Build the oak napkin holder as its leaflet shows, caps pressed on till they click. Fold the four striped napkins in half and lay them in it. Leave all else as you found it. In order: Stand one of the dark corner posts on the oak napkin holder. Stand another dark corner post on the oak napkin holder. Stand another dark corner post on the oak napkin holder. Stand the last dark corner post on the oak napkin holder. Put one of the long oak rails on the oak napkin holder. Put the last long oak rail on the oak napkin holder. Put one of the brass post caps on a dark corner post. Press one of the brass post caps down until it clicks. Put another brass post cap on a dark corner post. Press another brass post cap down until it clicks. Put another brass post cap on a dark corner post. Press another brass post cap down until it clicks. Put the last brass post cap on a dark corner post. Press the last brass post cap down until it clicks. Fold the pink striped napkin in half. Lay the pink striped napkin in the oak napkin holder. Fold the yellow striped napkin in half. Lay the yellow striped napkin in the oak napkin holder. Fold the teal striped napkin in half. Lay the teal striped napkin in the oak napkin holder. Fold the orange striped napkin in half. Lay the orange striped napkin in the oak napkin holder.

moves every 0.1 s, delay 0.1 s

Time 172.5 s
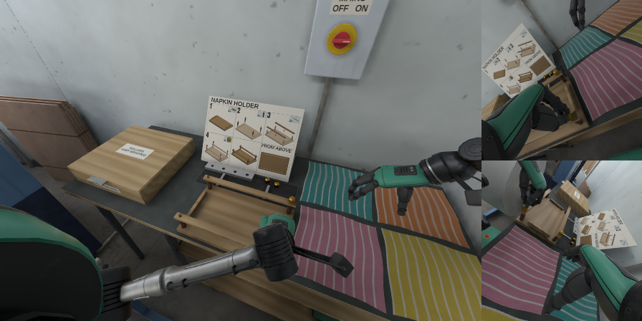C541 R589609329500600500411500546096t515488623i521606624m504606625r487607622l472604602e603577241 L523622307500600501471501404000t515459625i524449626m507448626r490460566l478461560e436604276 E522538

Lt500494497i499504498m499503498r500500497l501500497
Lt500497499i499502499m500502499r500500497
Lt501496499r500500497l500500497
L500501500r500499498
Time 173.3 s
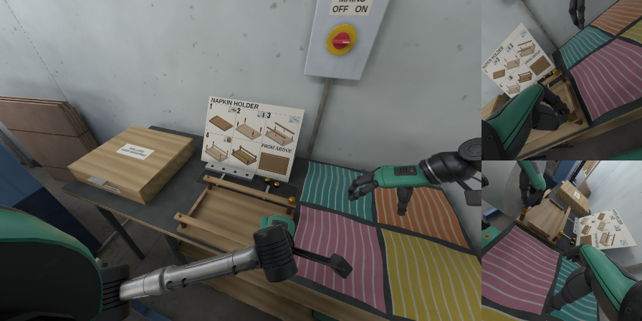C541 R589609329500600500411500546096t515488623i521606624m504606625r487607622l472604602e603577241 L523623307500600501471501404000t515458624i524449626m506449624r490459561l478460555e435603276 E522538

L500506500i499507498
L500507500
L500509500
L499510500
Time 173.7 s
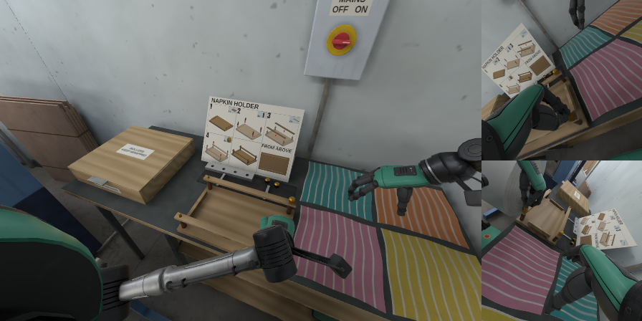C541 R589609329500600500411500546096t515488623i521606624m504606625r487607622l472604602e603577241 L523623308500600501471502404000t515459625i524452625m507450624r490459561l478460555e435603277 E522538

L499510500
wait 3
L499506500
L499503500
L500499500
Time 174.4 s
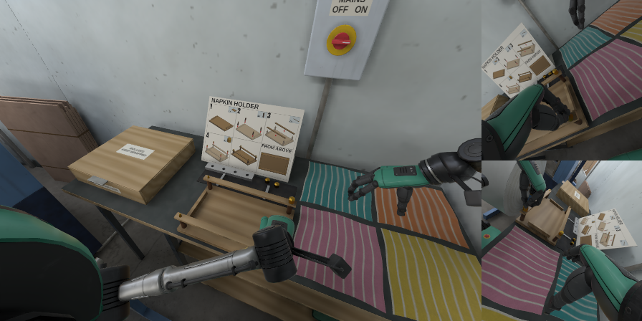C541 R589609329500600500411500546096t515488623i521606624m504606625r487607622l472604602e603577241 L523624308500600501471501404000t515459625i524452625m507451624r490459561l478460555e435603277 E522538

L500496500
L500496499t500496499i499500500m499501500l501500501
Lr500500502l501501502
Lt501494498
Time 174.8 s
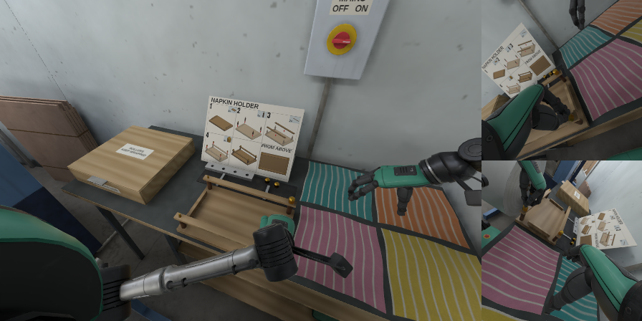C541 R589609329500600500411500546096t515488623i521606624m504606625r487607622l472604602e602577240 L523622307500600501471501404000t515459625i524452625m507450625r490459561l479460555e435603276 E522538

Lt501492497i499503498m500503498r500500501l500500501
Lt501491497r500500499l500500499
Lt501496498i500497500m500500499r500500499l500499500
Lt501505500i501490502m500491501r500500502l500500502
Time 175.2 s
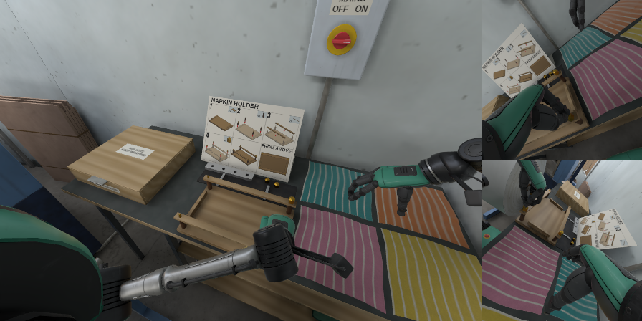C541 R589609329500600500411500546096t515488623i521606624m504606625r487607622l472604602e603577241 L523622307500600501471501404000t515458624i524452625m506450625r490459562l479460556e435603276 E522538

Lt501513500i501484501m500485501r500501503l500500502
Lt500515501m500485501r500501503
Lt500511500i499491498r500500502l500500501
Li500493499l500500501
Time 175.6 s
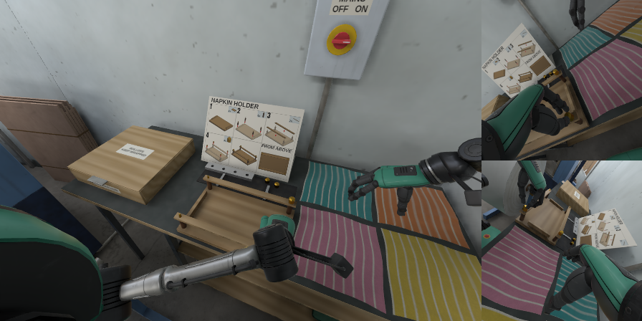C541 R589609329500600500411500546096t515488623i521606624m504606625r487607622l472604602e603577241 L523622307500600501471501404014t515468624i524440626m506437625r490460565l478460558e435603276 E522538

hold
Lt500501500i500497500
Ll501501501
hold
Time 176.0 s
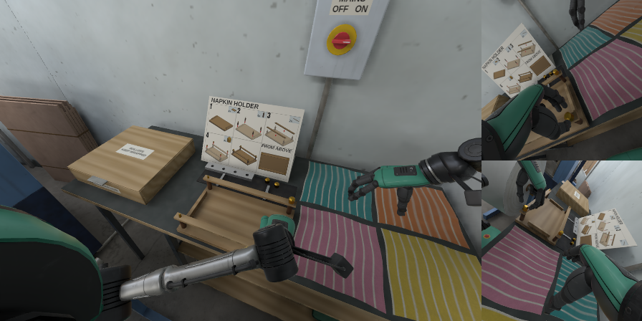C541 R589609329500600500411500546096t515488623i521606624m504606625r487607622l472604602e603577241 L523622307500600501471501404025t515473624i524433625m506433626r490460566l479461559e435603276 E522538

hold
L500501500
L500503500
L499506500
L499507500
L500508500
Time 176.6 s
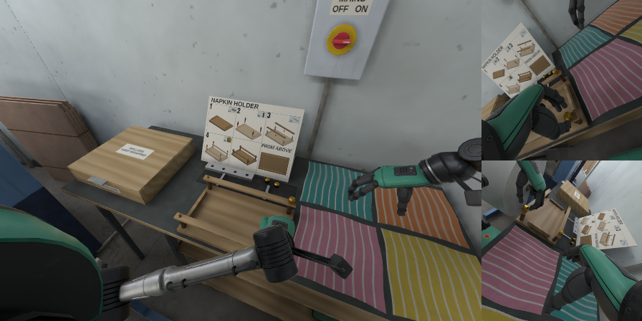C541 R589609329500600500411500546096t515488623i521606624m504606625r487607622l472604602e603577241 L523624307500600501471501404025t515473624i524433625m506433626r490460566l479461560e435604276 E522538

L500507500
L500506499
L500504499
hold
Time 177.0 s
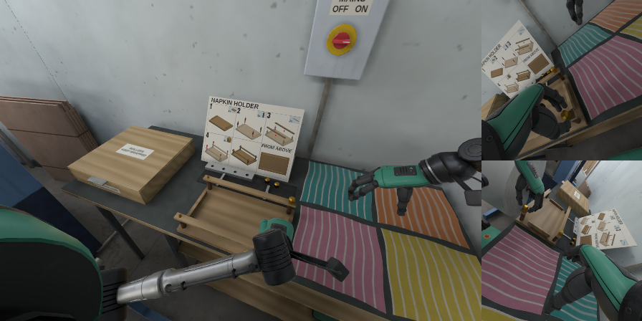C541 R589609329500600500411500546096t515488623i521606624m504606625r487607622l472604602e603577241 L522627307500600501471501404025t515473624i524433625m506433626r490460566l479461560e434604275 E522538

L500501500
hold
hold
Lt500497500i500502500m500503500
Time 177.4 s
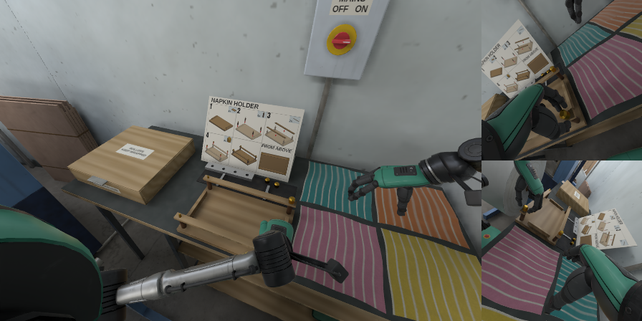C541 R589609329500600500411500546096t515488623i521606624m504606625r487607622l472604602e603577241 L523627307500600501471501404025t515473624i524433625m506433626r490460566l479461560e434604275 E522538

Lt500495500i500505500m500505500
Lt500495500m500505500
Lt500495500i500505500m500504500
Lt500496499i500502500m500503499
Lt501490497i499504499m500505498r500500498l500500498
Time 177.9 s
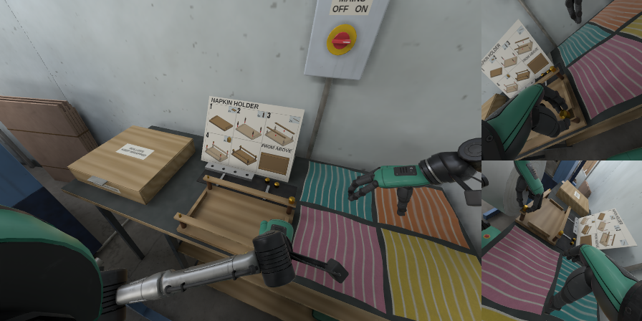C541 R589609329500600500411500546096t515488623i521606624m504606625r487607622l472604602e603577241 L523627307500600501471501404016t515469625i524438625m506438626r490460566l479461560e434604275 E522538

Lt501485495i499506498m500507497r500500497
Lm500507497l501500497
Lt501486496i499507498m500508497r500500497l501499497
Lr500500497
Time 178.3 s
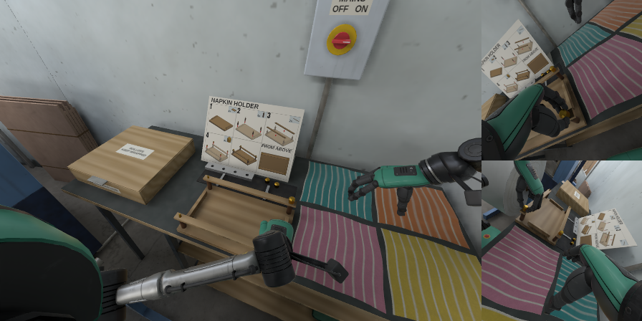C541 R589609329500600500411500546096t515488623i521606624m504606625r487607622l472604602e603577241 L523627307500600501471501404012t516466624i524439625m506439625r490460563l479461557e434604275 E522538

Ll500500498
Lt500488496r500500497l500500498
L500498500t500490497i499505498m499506498l500500498
L500497500t500492497m500505498r500499497l500499498
L500497500t500492498i499504499l500499498
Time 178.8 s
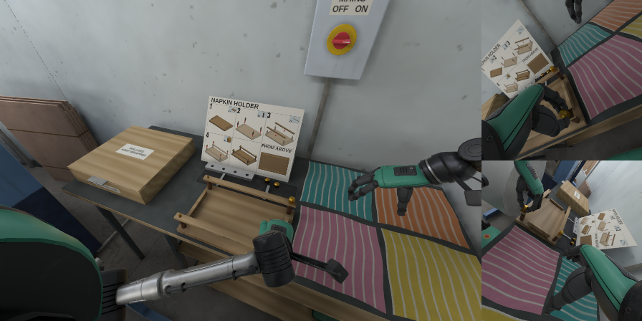C541 R589609329500600500411500546096t515488623i521606624m504606625r487607622l472604602e603577241 L523627307500600501471501404012t515466624i524440625m506439625r491460559l479460554e434604275 E522538

L500497500t500493498r499499498
Lt501490497i499504499m500506498r499499498
Ll500499499
Lm499505498r500499499
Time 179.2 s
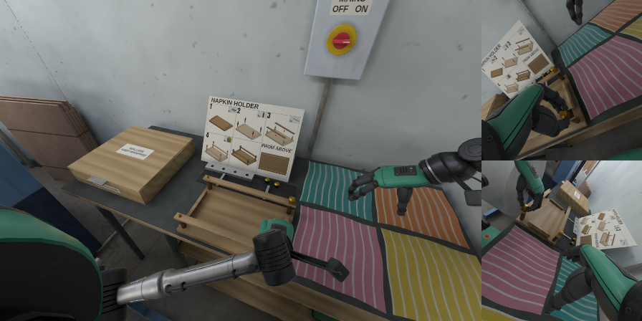C541 R589609329500600500411500546096t515488623i521606624m504606625r487607622l472604602e603577241 L523626307500600501471501404013t515467624i523440625m507439625r490459557l479459552e434604275 E522538

Lt500491498r500498499
Lt500492498i500504499
Lm500504498
Li500503499
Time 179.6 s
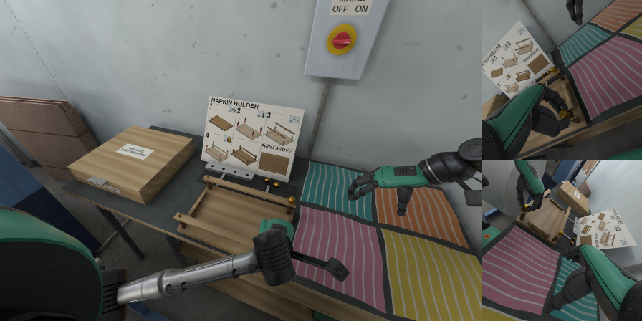C541 R589609329500600500411500546096t515488623i521606624m504606625r487607622l472604602e603577241 L523626307500600501471501404012t515467624i523439625m506440625r490457556l478458551e434604275 E522538

Lt500493498
Lt500494498i499502499m500503499
L500500499r500500501
L500501499
L500502499t500491498i499504499m500505498
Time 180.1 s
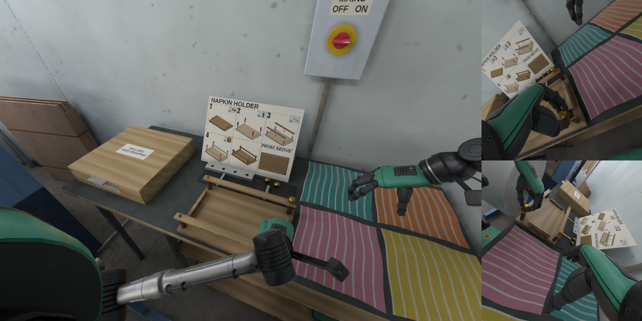C541 R589609329500600500411500546096t515488623i521606624m504606625r487607622l472604602e603577241 L523626307500600501471501404013t515467624i523439625m506439625r490457556l478458551e434604275 E522538

L500503500t500488496i499506498m500506497
L500503500t500487496m500507497r500500499
Lt500488496
L499501499t500489497m500506498
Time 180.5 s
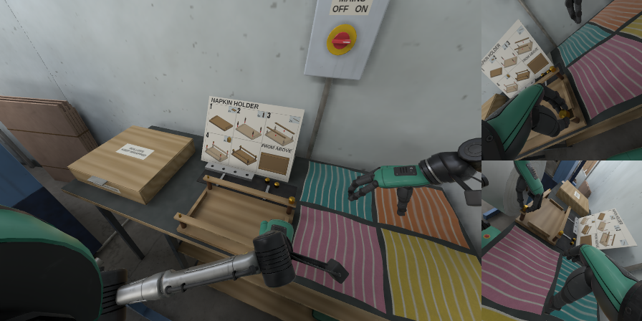C541 R589609329500600500411500546096t515488623i521606624m504606625r487607622l472604602e603577241 L523628307500600501471501404012t515466624i523440625m506439625r490457557l478458551e434604275 E522538

hold
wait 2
Lt500495498i500502499m500503499
Lt500500499i500501500m500501500
Lt500501500i500499500m500499500
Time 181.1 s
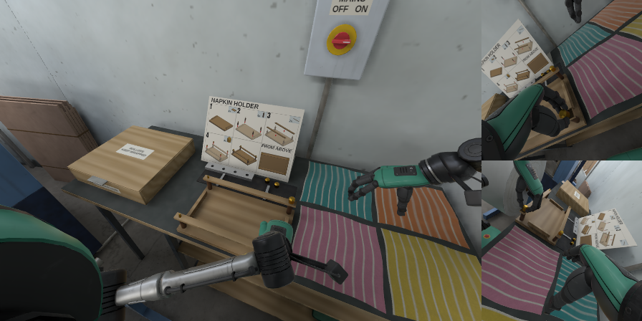C541 R589609329500600500411500546096t515488623i521606624m504606625r487607622l472604602e603577241 L522628307500600501471501404012t515466624i523440625m506439625r490457556l478459551e433604275 E522538

Lt500501500i500498500m500498500
Lt500502500i500497500m500497500
Lt500502500i500497500m500497500
Lt500505500i500494500m500494500r500502503l500500502
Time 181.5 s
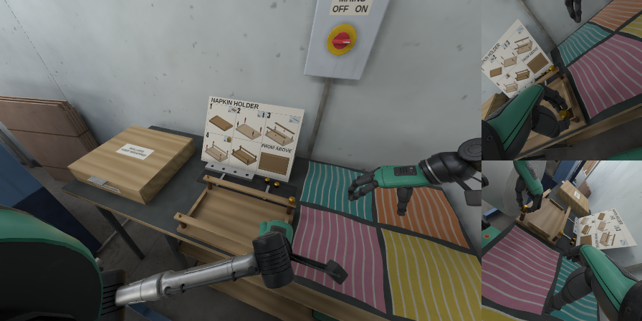C541 R589609329500600500411500546096t515488623i521606624m504606625r487607622l472604602e603577241 L522628307500600501471501404017t515469624i524437625m506437625r490457556l478459551e433604275 E522538

Lt500505500i500496500r500503504l500501503
Li500497500r500502506
Ll501502505
Ll500501503
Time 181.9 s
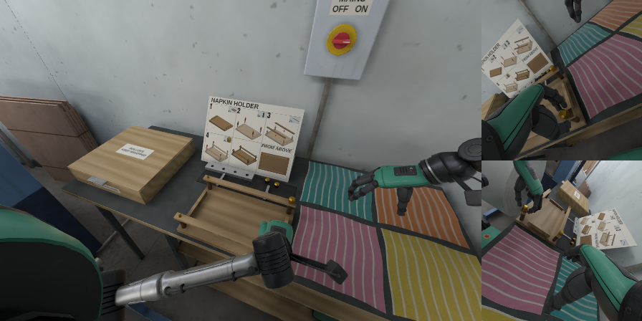C541 R589609329500600500411500546096t515488623i521606624m504606625r487607622l472604602e603577241 L522628307500600501471501404027t515474624i524432625m506432625r490460561l478460554e433604275 E522538

Lr500500502l500500503
Lr500500502l500500502
Lr500500502
Lr500500502
L500498500t500502500i500498500m500499500r500500502l501500501
L500496500
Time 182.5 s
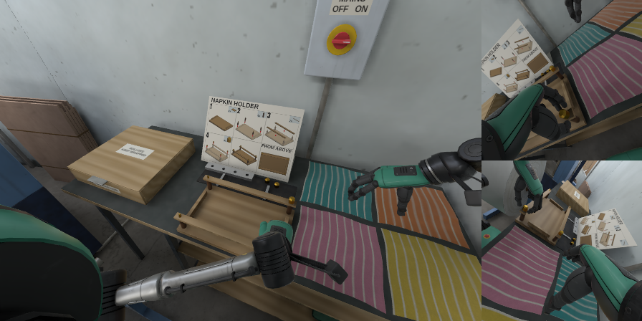C541 R589609329500600500411500546096t515488623i521606624m504606625r487607622l472604602e603577241 L522628307500600501471501404027t515474624i524432625m506432625r490460565l478461558e433604275 E522538

L500493500
L500490500
L500486501
L500483503
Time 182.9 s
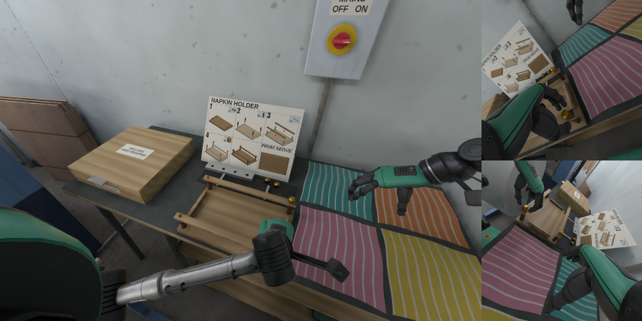C541 R589609329500600500411500546096t515488623i521606624m504606625r487607622l472604602e603577241 L522625307500600501471501404031t515476624i524430625m506431625r490460566l479461559e434604275 E522538

L501484511500501500500
L502489524500504500500e502494517
L503494535500506500500
L502497541500507500500
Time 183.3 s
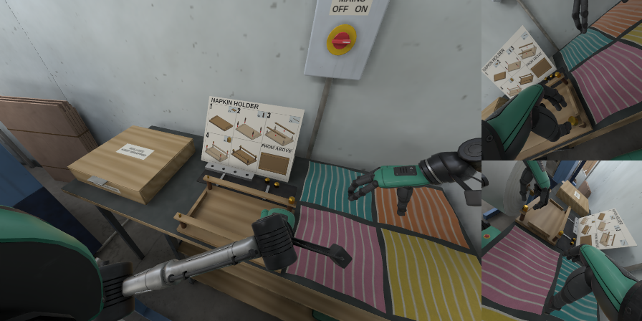C541 R589609329500600500411500546096t515488623i521606624m504606625r487607622l472604602e603577241 L523619312500600501468501405031t515476624i524430625m506431625r490460566l479461559e436603279 E522538

L503498542500507500500
L503499542500507500500
L503499542500506500500
L503499542500506500500
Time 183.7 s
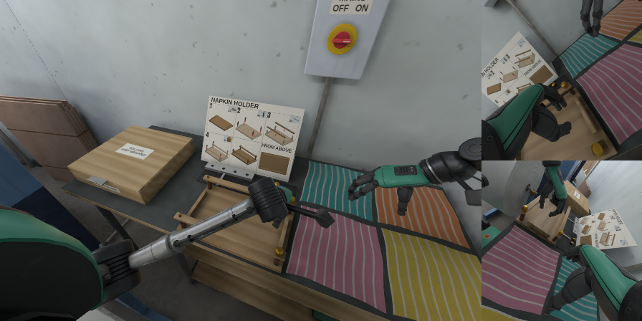C541 R589609329500600500411500546096t515488623i521606624m504606625r487607622l472604602e603577240 L524619329499600500459500409031t515476624i524430625m506431625r490459566l479461559e436599286 E522538

L503499542500506499500
L503500542500507499500
L503500542501506500500
L505501542501505500500
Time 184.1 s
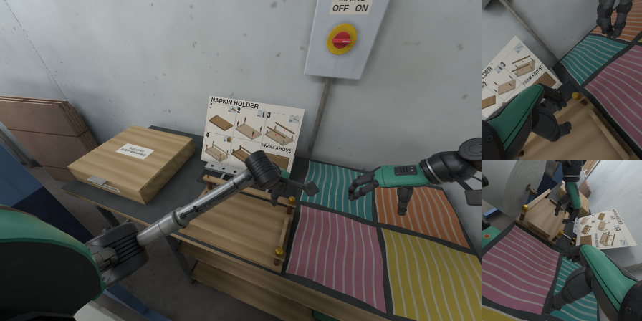C541 R589609329500600500411500546096t515488623i521606624m504606625r487607622l472604602e603577240 L526618346500600499451499413031t515476624i524430625m506431625r490459566l479461559e439595293 E522538

L507502542
L509503541
L510504540
L511504540
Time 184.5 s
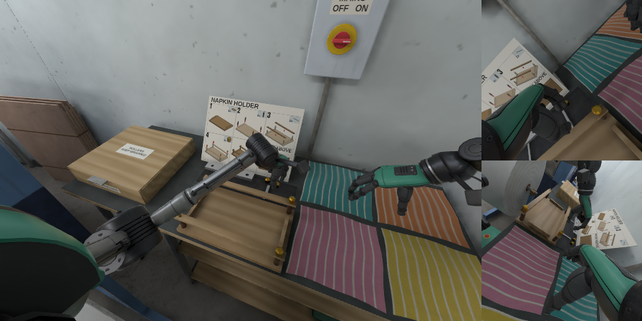C541 R589609329500600500411500546096t515488623i521606624m504606625r487607622l472604602e603577240 L528619363499600499447499415031t515476624i524430625m506431625r490459566l479461559e445590300 E522538

L510507539
L509511537
L507518527
L504524514
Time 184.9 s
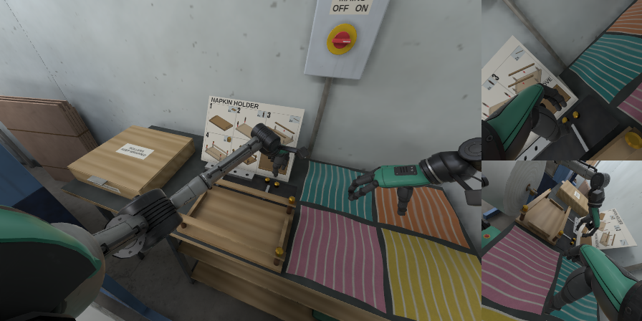C541 R589609329500600500411500546096t515488623i521606624m504606625r487607622l472604602e603577240 L532622379500600499447499415031t515476624i524430625m506431625r490459566l479461559e455584305 E522538

L501529504
L500531501
L500530499
L500528499
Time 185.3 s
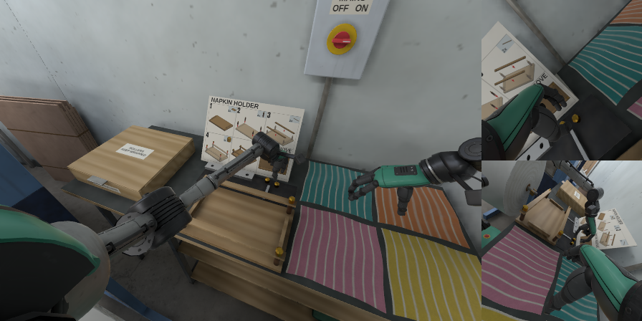C541 R589609329500600500411500546096t515488623i521606624m504606625r487607622l472604602e603577241 L533633383500600499447499415031t515476624i524430625m506431625r490459566l479461559e459584305 E522538

L500523500
L500517500
L500512500
L500509499
